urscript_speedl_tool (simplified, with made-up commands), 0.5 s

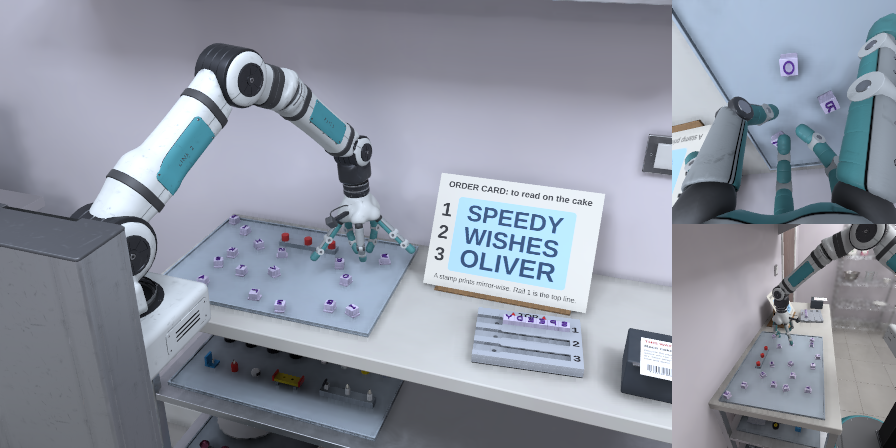R 49 797 1442, 9 100 -3, 5 3 100, 32, tips 0 -24 146, 111 -36 131, 14 19 147, -14 19 147, -113 -36 129. Base. Camera 860, -1 45 89, 100 2 0

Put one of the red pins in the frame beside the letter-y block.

speedl(in_tool([0.135, 0.165, -0.016, 0.01, -0.07, -0.15]), a=5)
rq_move(204)
set_thumb([0.000, 0.000, 0.000])
set_index([0.000, 0.000, 0.000])
set_middle([0.000, 0.000, 0.000])
set_ring([0.000, 0.000, 0.000])
set_little([0.000, 0.000, 0.000])
set_base([0.000, 0.000, 0.000])
